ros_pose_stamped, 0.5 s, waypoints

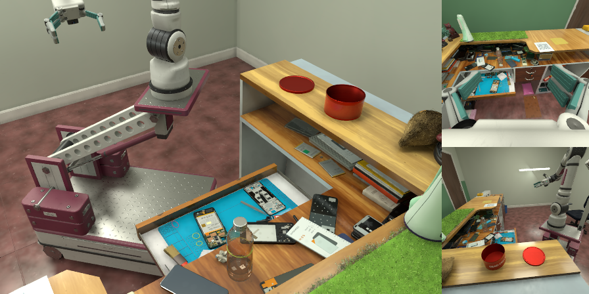R 157 -325 584, 59 -72 -35, -78 -63 -1, 120. Camera 786 -1296 980, -19 78 -60, 98 22 -2
pose: {position: {x: 0.1566, y: -0.3249, z: 0.5841}, orientation: {x: 0.741, y: -0.357, z: 0.515, w: 0.240}}
gripper: {position: 0.1200}

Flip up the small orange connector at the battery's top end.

pose: {position: {x: 0.1725, y: -0.3558, z: 0.4285}, orientation: {x: 0.932, y: -0.159, z: 0.279, w: 0.171}}
